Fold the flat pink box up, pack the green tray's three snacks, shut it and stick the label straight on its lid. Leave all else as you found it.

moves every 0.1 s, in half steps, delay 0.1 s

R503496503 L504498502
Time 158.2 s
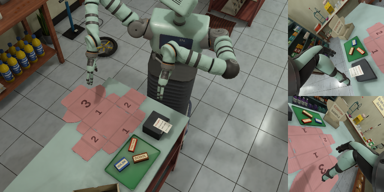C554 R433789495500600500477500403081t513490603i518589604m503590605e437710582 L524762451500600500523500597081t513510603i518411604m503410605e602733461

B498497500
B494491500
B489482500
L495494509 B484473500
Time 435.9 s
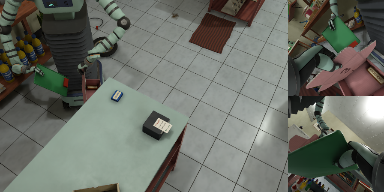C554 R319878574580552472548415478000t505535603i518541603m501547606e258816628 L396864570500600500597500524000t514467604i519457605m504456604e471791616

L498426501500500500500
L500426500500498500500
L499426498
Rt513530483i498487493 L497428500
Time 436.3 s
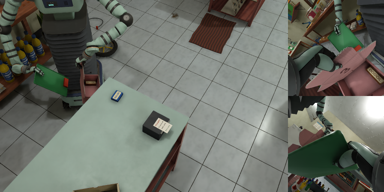C554 R319878574580552472548415478000t505535603i518541603m501547606e258816628 L395848570500600500597500525000t514467604i519457605m504456604e475782614

L498428501
L500426500500498500500
L500426500
R495492507500502500500 L498428501
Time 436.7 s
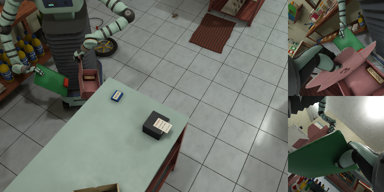C554 R319878574580552471548415478000t505535603i518541604m501547606e258816628 L395831569500600500597500526000t514467604i519457605m504456604e478773613

R487488513500504497500 L497428500
R481484515500504497500 L497426500500498500500
R481486515499504498500 L498426501
R483486517500506497500 L498428501
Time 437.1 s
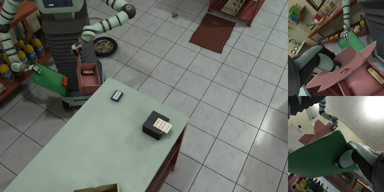C554 R315876576580552469547415477000t505535603i518541604m501547606e254815632 L395817569500600500596500526000t514467604i519457605m504456604e479764611

R483486517500506497500 L499428498
R484486515499504498500 L500428500500498500500
R484486515500504497500 L498428501
R481486515499506496500 L498426501
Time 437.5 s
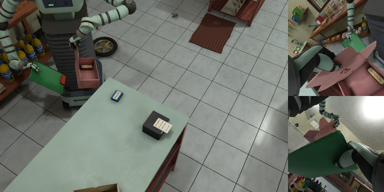C554 R312874579579551466545414474000t505535603i518541604m501547606e251813636 L394801569500600500596500527000t514467604i519457605m504456604e480755611

R483486517 L498428501
R484488515499504498500 L500428500500498500500
R484488515500506497500 L500428500
R483486517500506497500 L500428500500498500500
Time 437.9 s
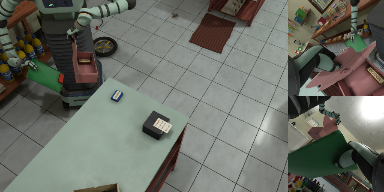C554 R308872582578550463543414473000t505535603i518541604m501547606e248811641 L394786568500600500596500528000t514467604i519457605m504456604e479746611

R483486517499504498500 L503426497500496500500
R483488517499504498500 L512430496500492500500
R483488514500504497500 L522434495500488503500
R490490510500504497500 L534440491498480504500
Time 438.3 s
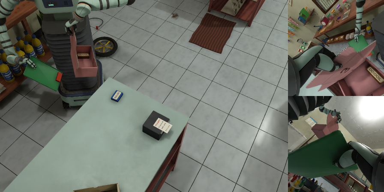C554 R303870585577550460541413471000t505535603i518541604m501547606e245808645 L397771567499600500594501534000t514467604i519457605m504456604e480738613

R498492504 L546446486497474503500
L550450485497472503500
L551452484498472504500
Rt514530482m504486492 L551454484498472504500
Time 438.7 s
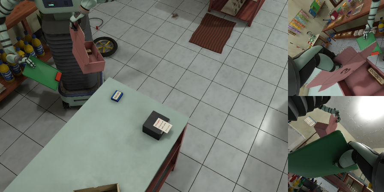C554 R303869586577550459540413471000t505535603i518541604m501547606e245808645 L407760563496600497585505553000t514467604i519457605m504456604e483733621

L551454484498470504500
R500496503 L553456486497470503500
L553458486497468503500
L551466484497466503500
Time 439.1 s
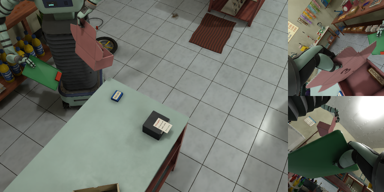C554 R303869586577549460540413471000t505535603i518541604m500547606e245808646 L419751559494600494570508571000t514467604i519457605m504456604e486729629

L550476485498464501500
L548484487500464500500
L546488486499464498500
L546488486499462498500t503480491i498510496
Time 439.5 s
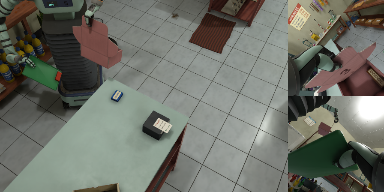C554 R303869586577549460540413471000t505535603i518541604m501547606e245808646 L430748555495600492547509588000t514467604i519457605m504456604e487727634

L544488488500464500500
L528492493500476500500
L510496500
L501496502
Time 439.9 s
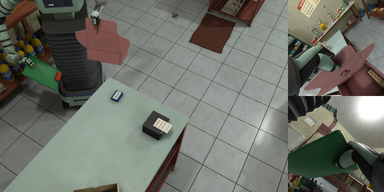C554 R303869586577550460540413471000t505535603i518541604m501547606e245808646 L436747553497600491531509595000t514467604i518456606m504456604e487727636

hold
hold
hold
hold
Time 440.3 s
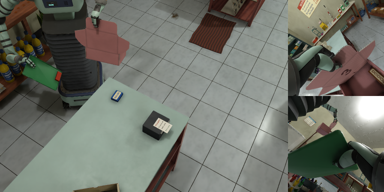C554 R303869586577549460540413471000t505535603i518541604m501547606e245808646 L436746553497600491531509595000t514467604i518456606m504456604e487727635

L498496504
hold
hold
hold
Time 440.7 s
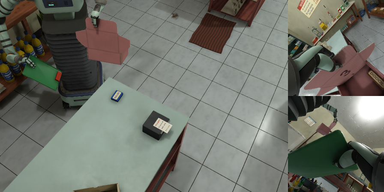C554 R303869586577549460540413471000t505535603i518541604m501547606e245808646 L436746553497600491531509595000t514467604i518456606m504456604e487727635

B499504497
B497513491
B494524484
B492535477
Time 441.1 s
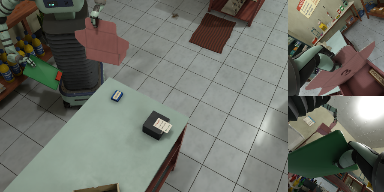C554 R305870589576549458539413470000t505535603i518541604m501547606e250808651 L436746552497600492533509594000t514467604i518456606m504456604e491727634

Lt503482492m500505497 B490544470
B489551465
L504498502 B488557461
L500498500 B487561459
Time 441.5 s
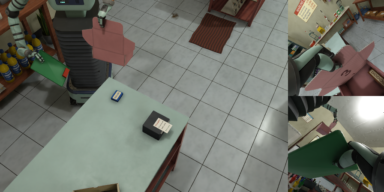C554 R323869604570549449536413465000t505535603i518541604m501547606e271808669 L449746552496600492544509589000t514467604i518456606m504456603e509727627

B486563458
B487562457
B487560459
B488557462
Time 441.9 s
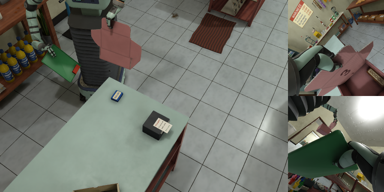C554 R340869616564550441532413461000t505535603i518541604m501547606e299808689 L460747550495600492554509583000t514467604i518456606m504456603e530727616

B489551466
B490543470
B492533476
B495523484
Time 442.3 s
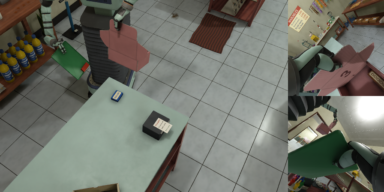C554 R355869624558550435528413458000t505535603i518541604m501547606e321808700 L469747547494600493562509578000t514467604i518456606m504457603e544727606

Ri498487493m504485491 B497513491
B499506497
B500507498
B500515495
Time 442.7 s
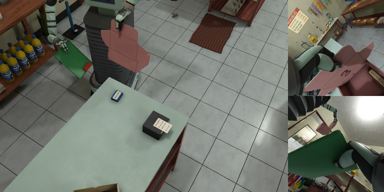C554 R358870625557549434526413458000t505535602i518541604m501547606e326808702 L469746546494600493564509577000t515467604i518456606m504457603e547727604

Lt501482492m500504498 B501524491
B501533488
B501541486
B501547483
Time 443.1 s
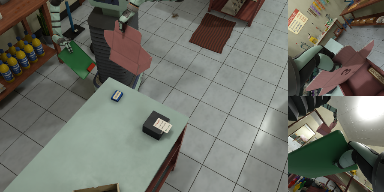C554 R372869624554549432525413457000t505535602i518541604m501547606e340808702 L480747540494600493566509574000t514467604i518456606m504456604e558727597

B501553481
B501558479
B502562478
B502565477
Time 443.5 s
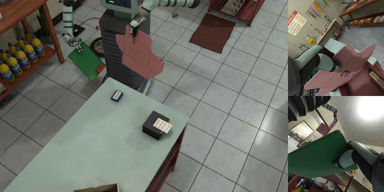C554 R391869621550549429522413456000t505535602i518541604m501547606e367808701 L493746532494600494571509570000t514467604i518456606m504456604e577727581

B502567476
B502569475
B502569476
B502567476
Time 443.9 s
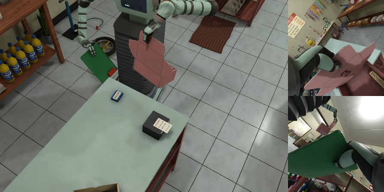C554 R416869616544550425519413454000t505535602i518541604m501547606e398808697 L512747518493600494576509565000t514467604i518456606m504456604e598727562

B502564477
B502560478
B502555480
B502550482
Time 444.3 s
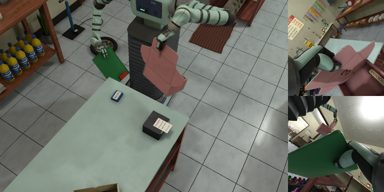C554 R438869609539550422516413453000t505535602i518541604m501547606e425808691 L527747505492600495580509559000t514467604i518456606m504456604e616727543

B501544485
B501537487
B501529490
B500521493
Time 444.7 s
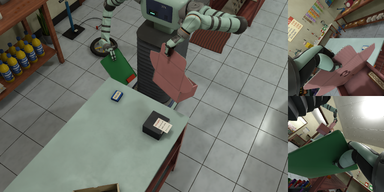C554 R451869604536550421514413452000t505535602i518541604m501547606e442808687 L537747496492600495582509556000t514467604i518456606m504456604e626727531

B500512495
B500505498
B500506499
B500514497
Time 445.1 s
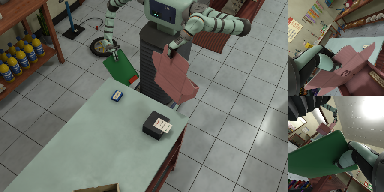C554 R454869603535549421513413452000t505535602i518541604m501547606e446808686 L537746495492600495583509555000t514467604i518456606m504456604e629727528

B501524495
B501533494
Rt515531482i499488494 B501541493
B501549491
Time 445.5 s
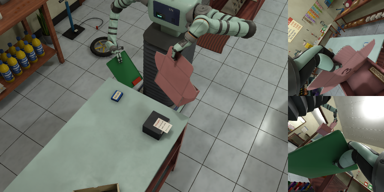C554 R465869597534549420513413452000t505535603i517541604m501547606e458808680 L547747487492600495584509554000t514467604i518456606m504456604e639727519

B502555490
B502559489
B502562488
B502566487
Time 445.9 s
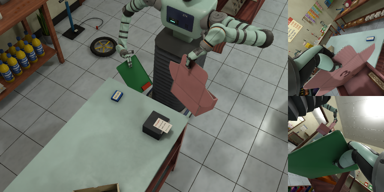C554 R486869586531549419511413451000t505535603i515542604m501547606e482808668 L564747473492600495586509551000t514467604i518456606m504456604e657727501

B502568487
B502567488
B503566488
B503563488
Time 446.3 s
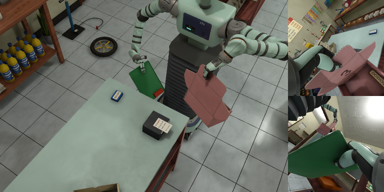C554 R509869571528550418509413451000t505535603i515542604m501547606e508808654 L583747456492600496588509547000t514467604i518456606m504456604e676727480

B502559489
B501554490
B501548491
B501540493
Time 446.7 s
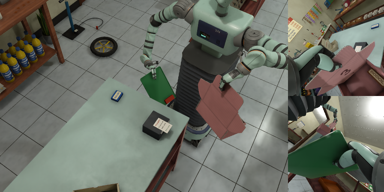C554 R528869558525550417508413451000t505535603i515542604m501547606e530808642 L598747440491600496589509545000t514467604i518456606m504456604e692727463

Rt514531482m503485492 B501532494
B501524495
B501515497
hold
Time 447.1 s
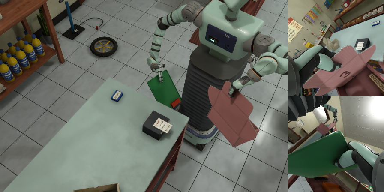C554 R536869552524550417507413450000t505535602i515541604m503547606e539808636 L605747433491600496590509543000t514467604i518456606m504456604e698727454

hold
hold
hold
hold
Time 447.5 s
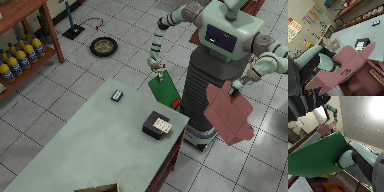C554 R536869553524549416507413451000t505535602i515541604m503547606e539808636 L604746434492600496590509543000t514467604i518456606m504456604e699727454

hold
hold
hold
hold
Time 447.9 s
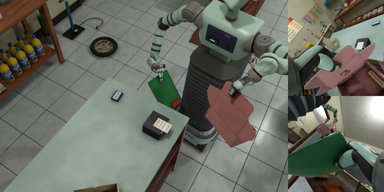C554 R536869553524550417507413451000t505535602i515541604m503547606e539808636 L604747434492600496590509543000t514467604i518456606m504456604e699727454

R485478520499508498500
R469460535499514496500
R463454540499516496500
R463454540499516496500
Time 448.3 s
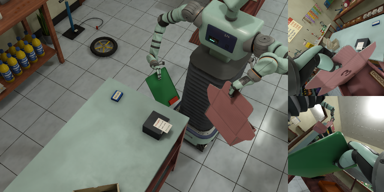C554 R529861560517549415500414450000t505535602i515541604m504547606e539802643 L604747434492600496590509543000t514467604i518456606m504456604e699727454

R465454539499516496500
R466454538499518496500
R468448534497516497500
R471444531497514497500
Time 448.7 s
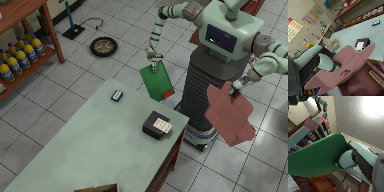C554 R522853567508550414492414450000t505535602i515541604m504547606e540793651 L604747434492600496590509543000t514467604i518456606m504456604e699727454

R475440526497514497500
R477436519496512498500i501487494m501484491
R481434515494510499500
R480432514494510499500
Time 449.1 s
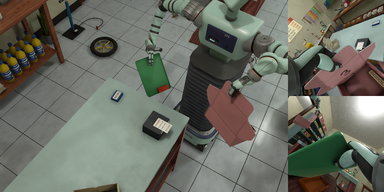C554 R516839571501549413486413452000t506535603i518541604m503547606e540782658 L604747434492600496590509543000t514467604i518456606m504456604e699727454

R480432514496510498500i499491495m501485491
R483434514496510498500i498493496
R483434514494510499500
R482432512494510499500i498493497m500483489
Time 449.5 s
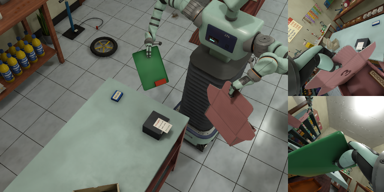C554 R511825574495547412482413454000t507536603i518542604m505547606e540770662 L604747434492600496590509543000t514467604i518456606m504456604e699727454

R482432512496512498500i499489495m500482489
R483434508496514498500
R487438490496518501500i497492496m501484491e510464510
R492444471496522501500i495497498m502485491e519492511
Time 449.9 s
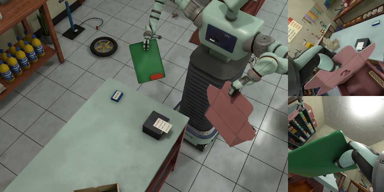C554 R506811575485546413476413458000t507535603i522541604m503547606e541758665 L604747434492600496590509543000t514467604i518456606m504456604e699727454

R499458452494526499500e530530512
R506472441494528499500t513530482i497490495m502486492e533566506
R510482436496528501500i498486493m503489494
R510484433497528503500i498483492
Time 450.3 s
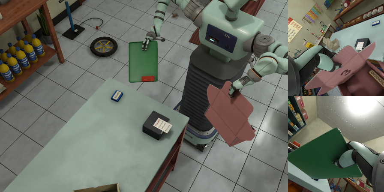C554 R506804560465544417467412467000t507536603i517543604m502547606e549771666 L604747434492600496590509543000t514467604i518456606m504456604e699727454

R510486433496528501500m502486492
R511484432497526500500i499487494m503487494e574652442
R515484429496524501500e548630425
R515486426496524501500i498489495e510598420
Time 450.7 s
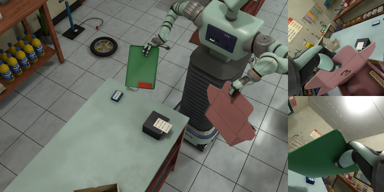C554 R507802547451542424462411475000t507536603i520542604m502548606e563801655 L604747434492600496590509543000t514467604i518456606m504456604e699727454

R509492426497522500500i497491495m503486492e490580418
R508498427497520500500
R509502431496518501500m501483490
R507502432497518503500t512529483i498489495m498480487
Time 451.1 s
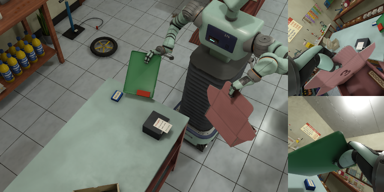C554 R508803529437541434459410484000t507536602i517542604m506548606e562818636 L604747434492600496590509543000t514467604i518456606m504456604e699727454

R507502432498518501500
R509502431497518500500i500486494m500483490
R509502431496516501500i502483491m501485491
R507504432497516503500i501485492e514522406
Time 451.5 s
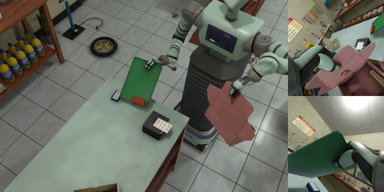C554 R509804515429540441457410490000t506535603i517542604m503547606e567828613 L604747434492600496590509543000t514467604i518456606m504456604e699727454

R504504432497518503500i499489494m501485492e491512412
R505502437496516501500i499491495m502486493e475504422
R504498463i498494497m502486492e483502454
R502496493500502500500i497498499m501483490e494500487
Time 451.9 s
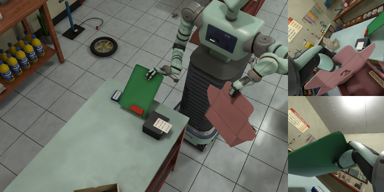C554 R510805502423538449457410497000t507535603i519542604m502547606e565830597 L604747433492600496590509543000t514467604i518456606m504456604e699727454

Ri498491496m503487493
R501496504i498487494m503491495
R501500504497498503500i497485493m501487493
R502518506498496510500i497489495m499481489
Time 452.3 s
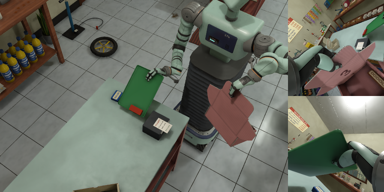C554 R510805503423538449458409497000t507536603i522541604m503548606e565830598 L604747434491600496590509543000t514467604i518456606m504456604e699727454

R503538510495492517500i495498499m502483491
R506546513494488518500i495496498m503486493
R506546513494488518500i497492496m502486492
R506546513494490518500i498486493m502485491
